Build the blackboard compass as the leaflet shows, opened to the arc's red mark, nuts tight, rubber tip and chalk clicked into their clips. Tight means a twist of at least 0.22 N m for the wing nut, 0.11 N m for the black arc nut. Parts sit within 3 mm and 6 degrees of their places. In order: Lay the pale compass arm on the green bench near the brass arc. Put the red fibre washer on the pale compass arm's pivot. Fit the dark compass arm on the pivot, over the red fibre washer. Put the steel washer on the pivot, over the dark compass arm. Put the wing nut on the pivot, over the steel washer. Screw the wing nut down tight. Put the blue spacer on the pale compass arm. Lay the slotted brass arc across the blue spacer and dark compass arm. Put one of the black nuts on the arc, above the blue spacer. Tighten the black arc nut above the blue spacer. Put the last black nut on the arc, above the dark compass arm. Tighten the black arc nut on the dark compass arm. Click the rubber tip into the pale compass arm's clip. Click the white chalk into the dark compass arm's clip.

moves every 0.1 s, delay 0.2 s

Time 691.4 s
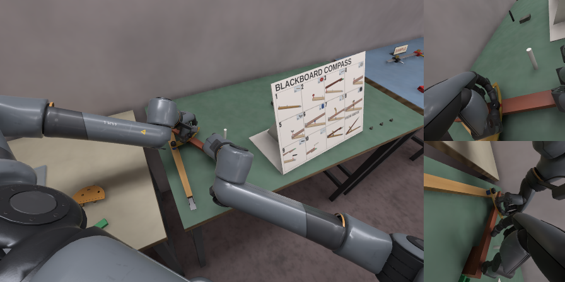C549 R507632348534584542431492572035t517511623i527582625m506544575r487540567e582597263 L477636374500600500471499404006t517471607i525442608m506456572r487460563e398552310 E525549

L502501502500518500500m500500497r500500497
L502501502500528501500m500500497r500500497
L503502501499535500500m500500497
L503502501499535500500t501496498i500506497m500500497r500499498e507481506
L502501502500530500500t501495498i500507497m500500497
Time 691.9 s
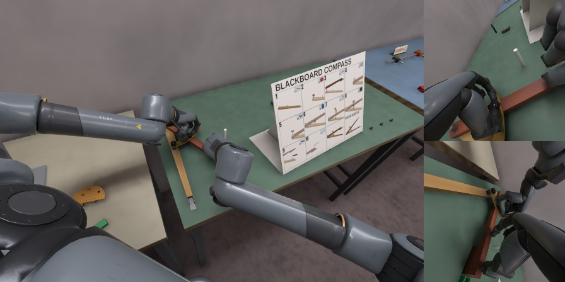C549 R507632349534584542431492572035t517511623i527582625m506544575r487540567e582597263 L478636374500600500442499418006t517471607i525441609m506456567r487459559e397550309 E525549

L501501503500525500500t501494498m500499498r500499499e510485509
L501502502500523500500i500508496r500499499
L501502501500524501500t501492497i499509496r500499499e511494510
L501502501499528501500m500500499r500499499
Ri500499500 L502501501499531501500
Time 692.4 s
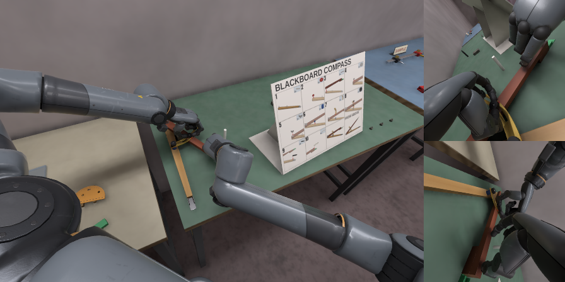C549 R507632349534584542431492572035t517511623i527582625m506544575r487540567e582597263 L479636375500600500410500457006t518471607i525442608m506455564r487458557e401542313 E525549

Ri500499500 L502501500499532500500
L502501499499538500500
L502501499499547501500e524521521
L502502499499552501500
L502502498499553501500e535518522
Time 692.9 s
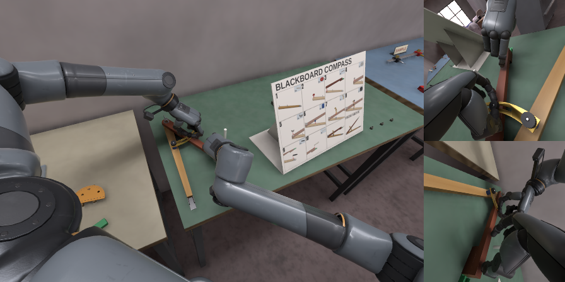C549 R507631349534584542431492572035t517511623i527582625m506544575r487540567e582597263 L480636374500600501404499528005t517471607i525442609m506455563r486457556e410549321 E525549

L501502498499553501500
L500502498499553501500e539512518
L500502497499553501500
L499502497499553502500
L498502497500552502500e526503508
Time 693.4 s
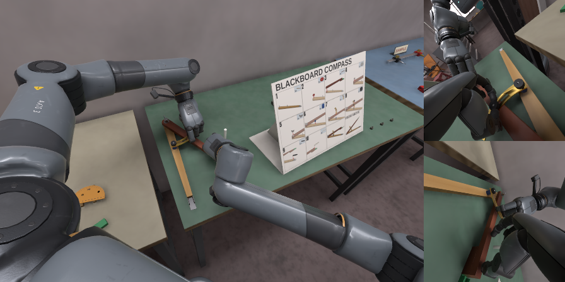C549 R507631348534584542431492572035t517511623i527582625m506544575r487540567e582597263 L480636373501600501469499595005t517471608i525442609m506455563r486457556e429556331 E525549

L498502498500551502500
L498502498500542502500
L499502499500530502500t501493497i499507496
L499502499500518502500t500497499i500503499
Lt500501500i500501500
